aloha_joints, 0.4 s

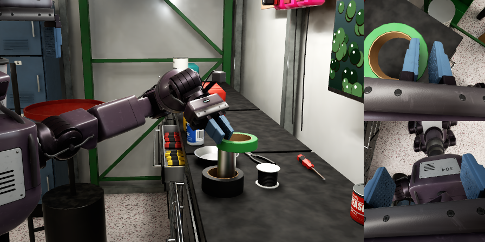R joints 152 45 -95 86 -31 98 -110, 388 28 412, 0 0 -100, 0 -100 0, 94. L joints -14 95 41 124 -97 60 21, 493 437 205, 80 -9 -59, -23 -96 -16, 17. Torso joints 286. Camera 1014 -235 451, -68 69 -24, 72 70 0
[-0.244, 1.659, 0.716, 2.157, -1.700, 1.042, 0.361, 0.18, 2.646, 0.788, -1.657, 1.494, -0.535, 1.715, -1.918, 1.00, 0.286]

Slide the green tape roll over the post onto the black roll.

[-0.296, 1.425, 0.969, 2.151, -1.538, 1.264, 0.044, 0.15, 2.648, 0.787, -1.656, 1.490, -0.535, 1.718, -1.919, 1.00, 0.285]
